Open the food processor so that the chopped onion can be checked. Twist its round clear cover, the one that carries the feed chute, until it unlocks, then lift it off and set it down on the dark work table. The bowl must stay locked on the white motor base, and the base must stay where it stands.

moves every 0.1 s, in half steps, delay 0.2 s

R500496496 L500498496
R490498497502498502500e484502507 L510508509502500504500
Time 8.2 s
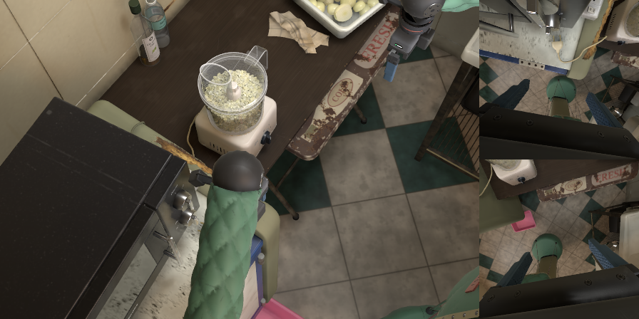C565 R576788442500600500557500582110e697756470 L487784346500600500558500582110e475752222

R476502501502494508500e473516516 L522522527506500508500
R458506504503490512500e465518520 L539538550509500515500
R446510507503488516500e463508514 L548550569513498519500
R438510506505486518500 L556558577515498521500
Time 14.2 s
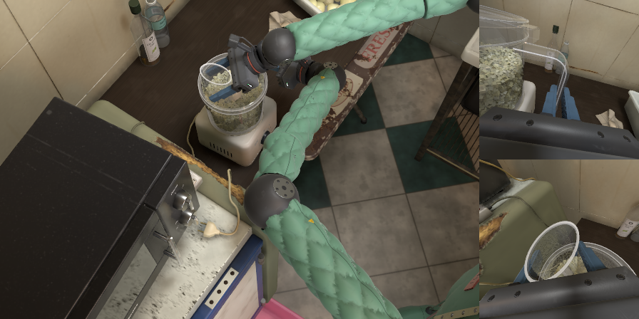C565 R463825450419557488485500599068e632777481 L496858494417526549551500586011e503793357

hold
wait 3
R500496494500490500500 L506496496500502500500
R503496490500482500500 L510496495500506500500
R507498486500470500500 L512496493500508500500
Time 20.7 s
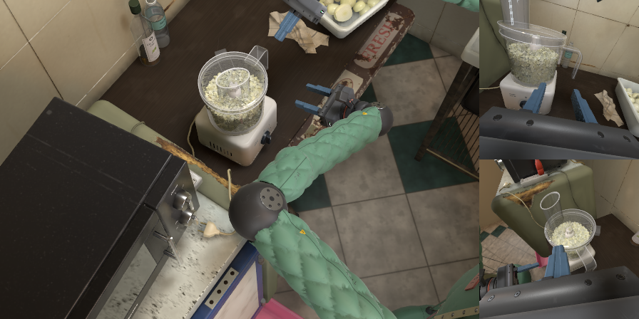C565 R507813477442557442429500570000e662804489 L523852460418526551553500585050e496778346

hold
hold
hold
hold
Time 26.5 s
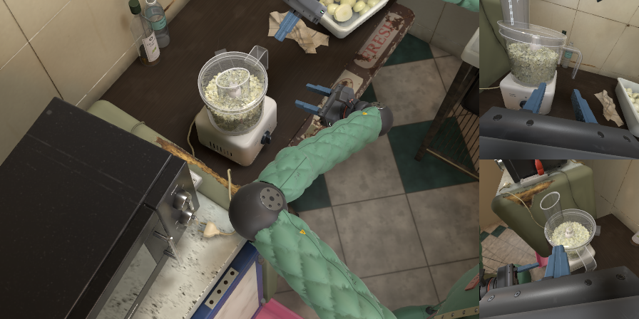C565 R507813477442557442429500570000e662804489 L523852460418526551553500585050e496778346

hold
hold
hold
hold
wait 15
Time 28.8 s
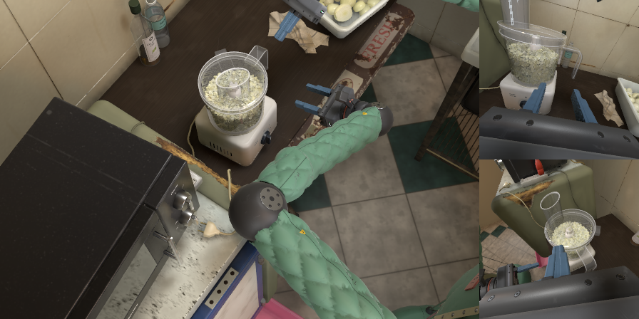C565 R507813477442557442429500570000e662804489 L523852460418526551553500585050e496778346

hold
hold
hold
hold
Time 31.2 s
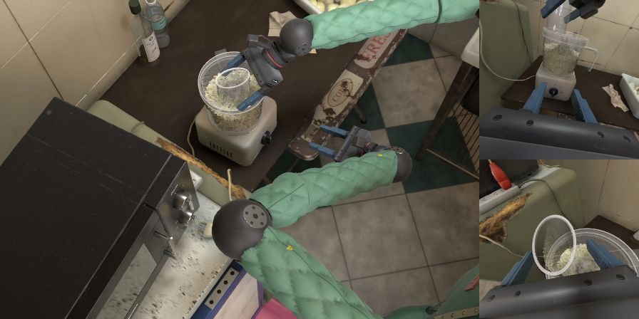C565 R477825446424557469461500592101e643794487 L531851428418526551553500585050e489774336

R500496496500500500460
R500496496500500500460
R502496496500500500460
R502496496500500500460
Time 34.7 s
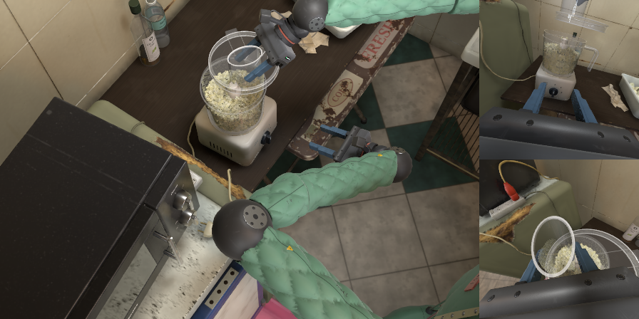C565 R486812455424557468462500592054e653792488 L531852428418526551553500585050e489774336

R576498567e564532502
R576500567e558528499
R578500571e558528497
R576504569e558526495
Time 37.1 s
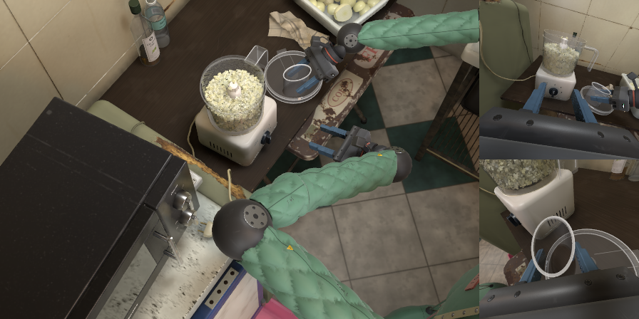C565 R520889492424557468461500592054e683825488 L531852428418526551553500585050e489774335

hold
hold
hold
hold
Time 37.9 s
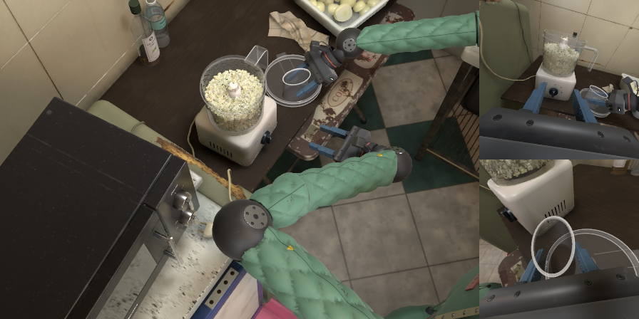C565 R520893491424557468461500592054e682827488 L531851428418526551553500585050e489774335

hold
hold
hold
hold
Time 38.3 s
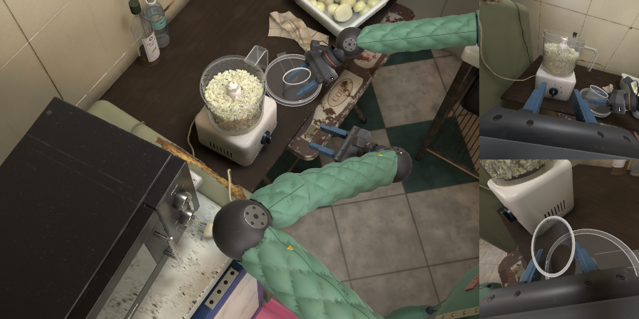C565 R520893492424557468461500592054e682827488 L531852428418526551553500585050e489774335

R500496496500500500540
R500496496500500500540
R500496498500500500540
R500496498502500500532
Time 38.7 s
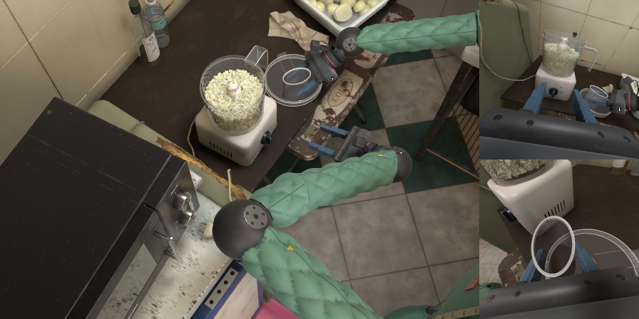C565 R520893492424557468461500592054e682827488 L531852428418526551553500585050e489774335

hold
hold
R506490500
R526472508
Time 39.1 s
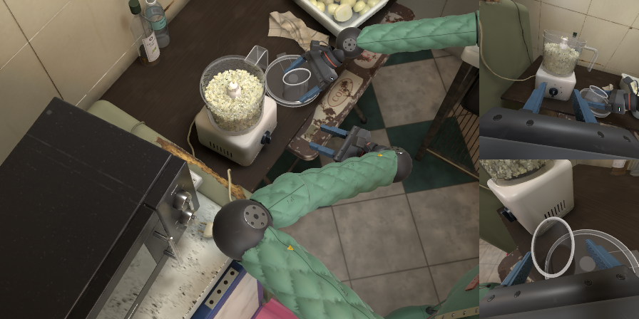C565 R520893492424557468461500592099e682827488 L531851428418526551553500585050e489774335

R543450515
R555428519
R553414519e541474492
R549402517
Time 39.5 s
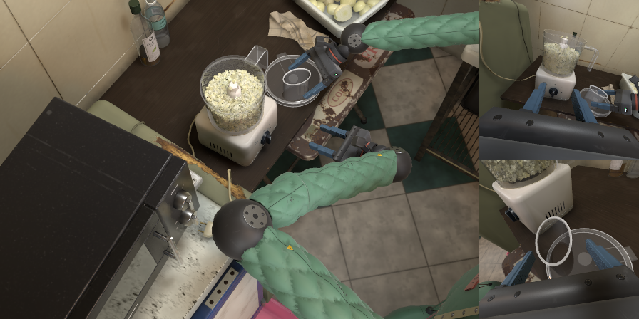C565 R524889494424557469461499592099e687825487 L531852428418526551553500585050e489774335

R539400512
R528420508
R518442505
R508472500
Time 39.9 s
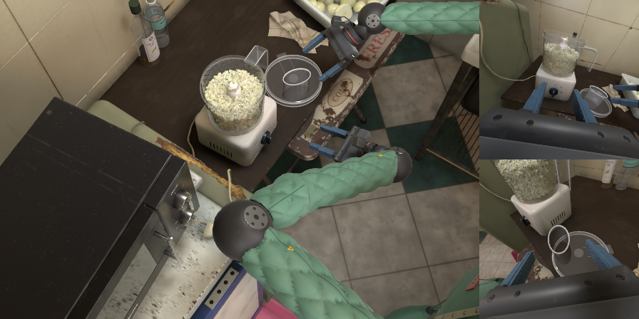C565 R534871498424557469461499592099e697820484 L531851428418526551553500585050e488774335

hold
hold
hold
hold
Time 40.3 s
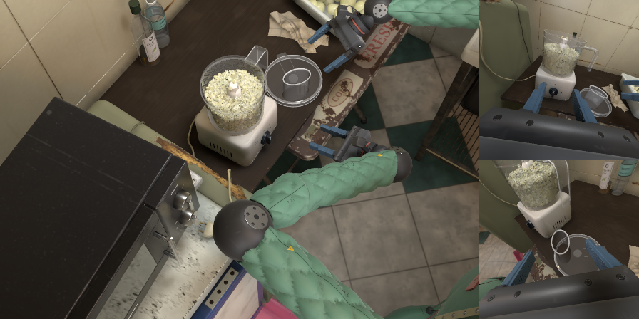C565 R536864499424557469461499592099e700818484 L531852428418526551553500585050e488774335

hold
hold
R498496496
hold
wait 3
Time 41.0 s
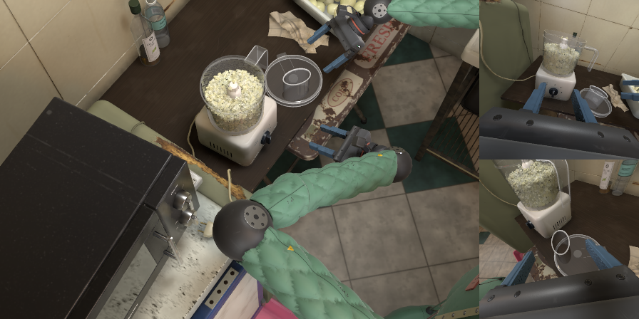C565 R536864499424557469461499592099e700818484 L531852428418526551553500585050e488774335

hold
hold
hold
hold
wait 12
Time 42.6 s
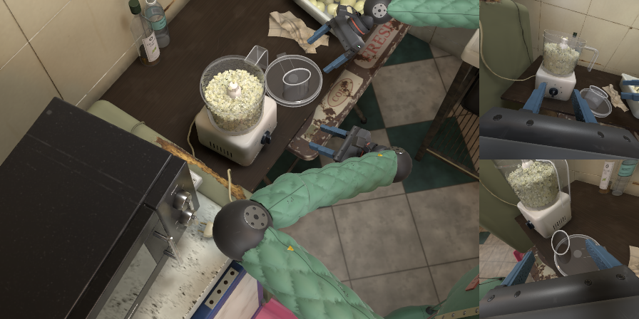C565 R536864499424557469461499592099e700818484 L531851428418526551553500585050e488774335

hold
hold
hold
hold
hold
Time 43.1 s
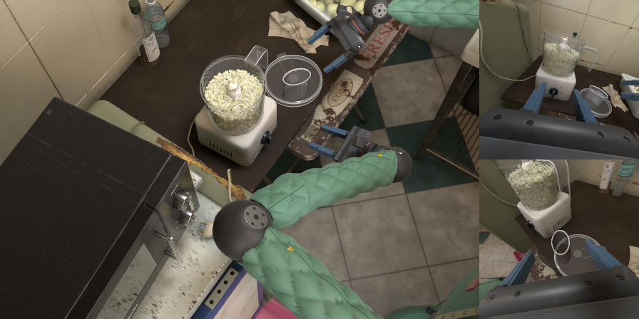C565 R536864499424557469461499592099e700818484 L531851428418526551553500585050e488774335

hold
hold
hold
hold
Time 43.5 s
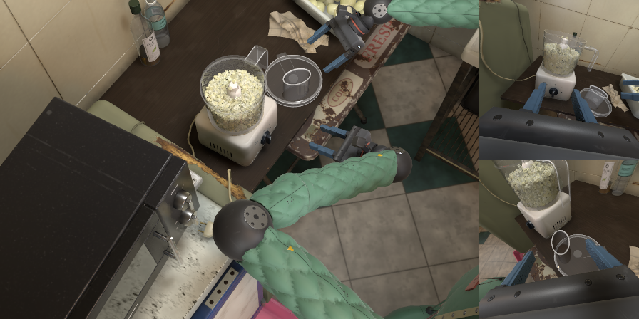C565 R536864499424557469461499592099e700818484 L531851428418526551553500585050e488774335

done
